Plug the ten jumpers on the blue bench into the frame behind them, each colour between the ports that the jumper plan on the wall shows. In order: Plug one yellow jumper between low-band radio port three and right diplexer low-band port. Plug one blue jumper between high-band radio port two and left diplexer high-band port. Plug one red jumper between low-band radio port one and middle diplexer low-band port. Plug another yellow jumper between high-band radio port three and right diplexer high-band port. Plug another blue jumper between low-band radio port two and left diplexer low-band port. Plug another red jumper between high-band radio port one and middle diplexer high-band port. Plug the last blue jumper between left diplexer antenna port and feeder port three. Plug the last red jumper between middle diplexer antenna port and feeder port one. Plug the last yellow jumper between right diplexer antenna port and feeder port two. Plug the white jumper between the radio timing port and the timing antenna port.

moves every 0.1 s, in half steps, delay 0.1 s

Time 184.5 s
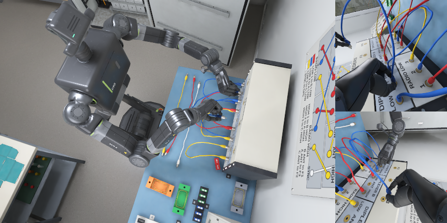C569 R528707319572565475532500595002t514535624i516559625m506544564r490542557l479541552e442730285 L558742361586544474529501596000t514464623i517442625m506456563r490457556l478458551e474738450

L523496499m500499499
L527498498
Lt505468484i506533482
L520498498
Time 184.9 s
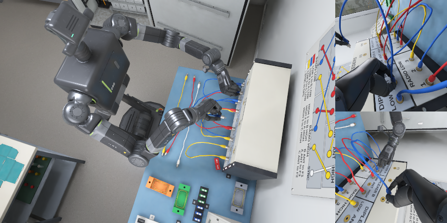C569 R528707319572564475532500595002t514535624i516559625m506544564r490542557l479541552e442730285 L560742361585544473530500595000t514464623i517442625m506455563r490457556l478458551e476737449

L519496500499498498500
hold
Lt504470485i506531483
L515498500t504475489i505527487
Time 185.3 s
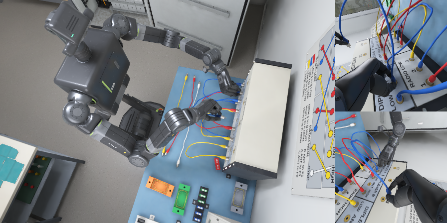C569 R528707319572564475532500595002t514535624i516559625m506544564r490542557l479541552e442730285 L560742361585544473530500595000t515464623i516442625m506455562r490457556l478458551e476737449

L509498501t503480492i504521491
R513508496 L503498501t501491497i501509497
R522518491e499508509 L499496503t500499500i501500500
R532530488 L496496501t500501500i500499500
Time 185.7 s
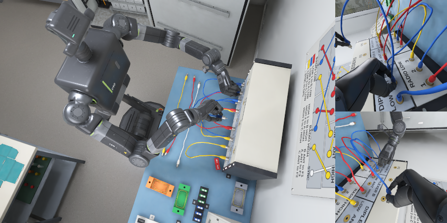C569 R531709318572565475532500595002t514535624i516559625m506544564r490542557l479541552e442730286 L560742361586544474529500596003t514465623i516441625m506455562r490457556l478458551e475738450

R538534488 L496496501t500501500i500499500
R534532489 L490490503501500504500t500502500i499499500
R526524490t501508498i501492498e499500496 L481482506502500508500t501504500i500496500m500500501
R514514491i501493498e497496490 L466468511504500511500t501505500i500495499m500500502r500500503l500500503
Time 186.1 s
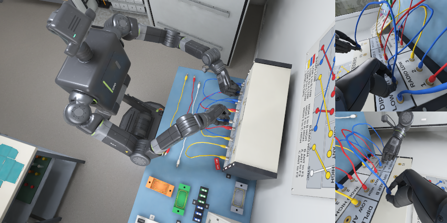C569 R538715316572565475532500595002t514535624i516559625m506544564r490542557l479541552e442731287 L559741361585546474529500596005t514467624i516439625m506455562r490457556l478458551e475737450

R506506494 L452456515505500517500i499496500m500502507r500502506l501502505
L445452530505494517500i499498500m500502508r500504505l501503504
L441460546505488515500t500501501m500500505r500502505l500502504
L440472563502482514500m500499504r500501504l500501504
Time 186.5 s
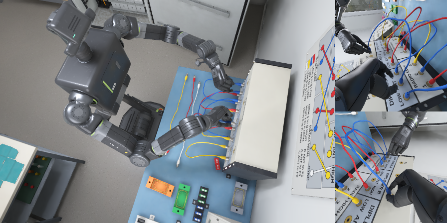C569 R540717315572565475532500595002t514535624i516560626m506544564r490542557l479541552e441731286 L547732368580556479525500597012t515472624i515434625m506457570r490460563l479461556e474734457

L446482574502476512500m500500502l500500502e466502553
L448488580501472510500m500500502r500500502l501500502e460504553
L449488579502472508500m500500502
L458490566502476506500
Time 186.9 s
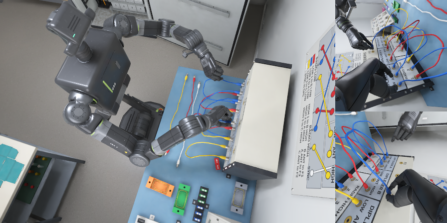C569 R539717315572565475532500595002t514535624i516560626m506544564r490542557l479541552e441731286 L536730385578562494507501600012t515472625i515434625m506456573r490460566l479461560e467734469

L470492545502484506500
L483496524501490504500
hold
hold
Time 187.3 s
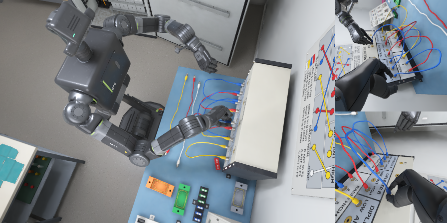C569 R539717315572565475532500595002t514535624i516560626m506544564r490542557l479541552e441730286 L532729392577564501499500600012t515472625i515434625m506456574r490460566l479461560e463733473

hold
hold
hold
R502496499500502500500
R508494499500504500500
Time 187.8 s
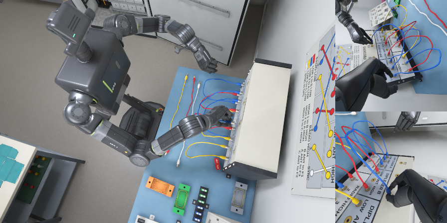C569 R540717315572565475533500595002t514535624i516560626m506544564r490542557l479541552e442730286 L532729392577564501499500600012t515472625i515434625m506456574r490460566l479461560e463733473

R512494498
R511494496499502498500
R509496495499502496500
R507498496498502492500e497498490
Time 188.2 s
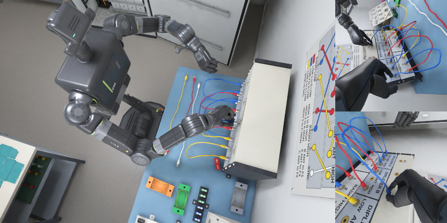C569 R542716315572564474534500594002t514535624i516560626m506544564r490542557l479541552e443729287 L533729392577564501499500600012t515472625i515434625m506456574r490460566l479461560e463733473

R503500495496502482500e483512486
R500500494493502473500t500509497i501491497
R500502494491502471500t500511497i501490497r499501499l500500499
R500500494492502473500t500512496i501489496m500501499
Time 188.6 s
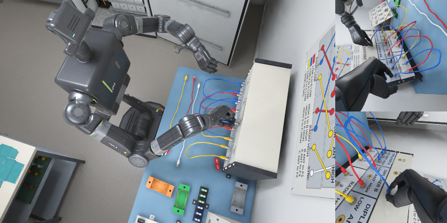C569 R543716315579553471535499594002t514535624i516559625m506544564r490542557l479541552e440732285 L532729392577564501499500600012t515472625i515434625m506456574r490460566l479461560e464733473

R501498496495502483500t501514495i502487496l500501499
Rt501515495i503486495
Rt501516494i503485494
R501498496499500498500
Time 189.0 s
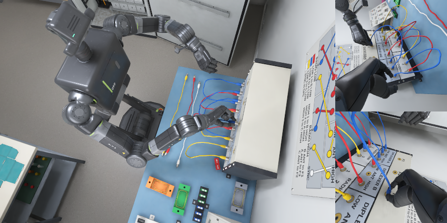C569 R543716315584545468536499593001t514536624i517559625m507545563r490543556l478542551e436736285 L532729392577564501499500600012t515472625i515434625m506456574r490460566l479461560e464733473

Ri501485495
hold
hold
hold
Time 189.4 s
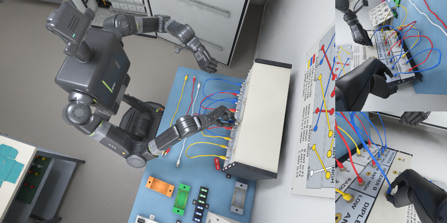C569 R543716315584544469536499593001t513536624i516559625m507545563r490543556l478542551e436736285 L532729392577564501499500600012t515472625i515434625m506456574r490460566l479461560e464734473

R505496494500502500500
R508498493500504500500t503524490i505476489
R510498491t505533483i507467482
R513498489499504498500t505534483i507467482
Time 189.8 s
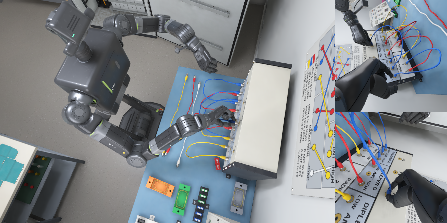C569 R544716315583544468537499593000t514536624i516558625m507545563r490543556l478542551e437736285 L532729392577564501499500600012t515472625i515434625m506456574r490460566l479461560e464733473

R517498486
R518500484
R518500484
R517500482
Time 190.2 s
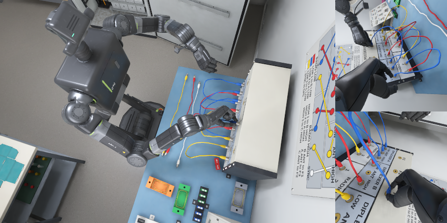C569 R545716314583544467537499593000t514537624i516558625m507545563r490543556l478542551e437735286 L532729392577564501499500600012t515472625i515434625m506456574r490460566l479461560e464734473

R518500484
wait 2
R515498487
R510498491t504526489i505474488
R503498495t501509497i501491497
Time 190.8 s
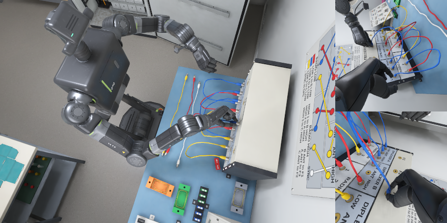C569 R545716314583544467537499593000t514537624i516558625m507545563r490543556l478542551e438735286 L532729392577564501499500600012t515472625i515434625m506456574r490460566l479461560e464734473

R497496499t500499500i500501500
R497496499i500501500
R496494499502500499500t500499500i500502500
R486486502502498506500t500499500i500502500
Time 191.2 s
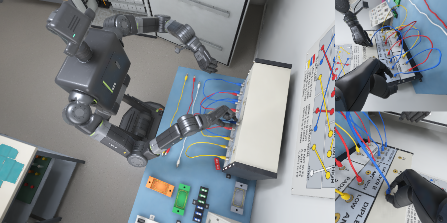C569 R545716314583544466538499593004t514534624i516560625m507545563r490543556l478542551e437735286 L533729391577564501499500600012t515472625i515434625m506456574r490460566l479461560e464733473

R473476507503496510500t500498500i500502500
R457464511504496513500t500495500i499503500m500498503r500498503l500498503
R447460511505498517500m500499503r500499503l500499503
R440474504507508515500t501497500m500499507r500498506l501498506
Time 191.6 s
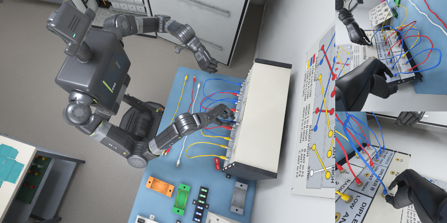C569 R539711316580551469536499593008t514531624i515563625m507544565r490542558l478541553e439732283 L533729391577564501499500600012t515472625i515434625m506456574r490460566l479461560e464733473

R441500493506520511500i500501500m500500505l501500503e486516502 Lt500499500i500501500
R447524485504530505500r500500503l500500503e473534508 Lt500495499i500504499l500500499
R450536482503534501500m500500502r500500502l500500502e466542513 L496500499500498500500t500499500i500501500l499500500
R452546480503538501500m500500502r500500502 L490508503500488500500l499500500
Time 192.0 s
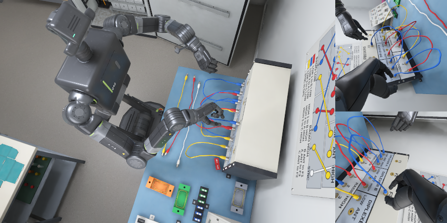C569 R529712315573557462547499588010t515529624i515565625m507544570r490541563l478540557e436735284 L532729392577564501499500600010t515470624i515435625m506456574r490460566l479461560e463733473

R454544479502538499500m500500502r500500502 L487518504500478500500l501500500
R454544479500538500500m500500502r500500502l501500501 L481526506500470500500t500501500l501500500
R453544477500538500500m500500502 L480530509502466499500
R453546477502540499500 L478534509502462499500
